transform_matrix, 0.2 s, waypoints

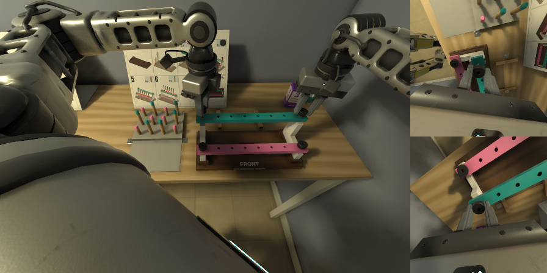R 563 16 161, 0 0 -100, -37 93 0, 25. L 371 259 176, 0 0 -100, 98 22 0, 25. Base. Head 37 53. Camera 100 45 490, 49 37 -79, 60 -80 0
right matrix: -0.928 -0.373 0.003 0.563 -0.373 0.928 -0.002 0.016 -0.002 -0.003 -1.000 0.161; gripper: 0.025
left matrix: -0.221 0.975 0.002 0.371 0.975 0.221 -0.001 0.259 -0.002 0.001 -1.000 0.176; gripper: 0.025
base: 0.000 0.000 0.000
head: 0.645 0.918

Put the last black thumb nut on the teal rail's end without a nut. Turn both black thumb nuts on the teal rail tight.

right matrix: -0.927 -0.374 0.003 0.562 -0.374 0.927 -0.001 0.016 -0.002 -0.002 -1.000 0.161; gripper: 0.000
left matrix: -0.221 0.975 0.001 0.371 0.975 0.221 -0.001 0.259 -0.002 0.001 -1.000 0.170; gripper: 0.000
